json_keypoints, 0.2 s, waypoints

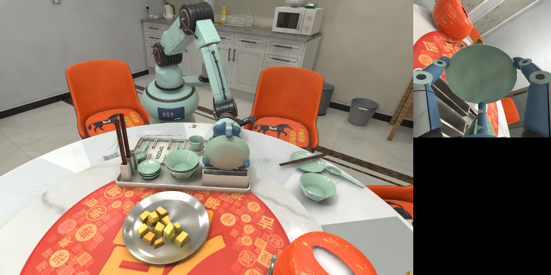R 677 165 177, 98 -20 -6, -14 -85 50, 120, tips 0 -70 147, 58 33 147, -59 34 147. Base. Camera 1200 28 569, -83 12 -54, 13 99 2
{"arm": {"points": [559.3, 188.4, 184.2, 686.4, 224.7, 141.3, 667.1, 105.2, 211.7], "thumb": [0.0, -70.0, 146.9], "index": [57.7, 32.7, 147.1], "middle": [-58.8, 33.6, 146.5]}, "base": [0.0, 0.0, 0.000]}

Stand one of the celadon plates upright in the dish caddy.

{"arm": {"points": [556.0, 190.9, 159.0, 682.1, 221.2, 119.7, 664.9, 113.8, 183.1], "thumb": [0.0, -55.5, 148.4], "index": [38.5, 22.2, 148.2], "middle": [-38.4, 21.8, 147.7]}, "base": [0.3, 0.4, -0.001]}
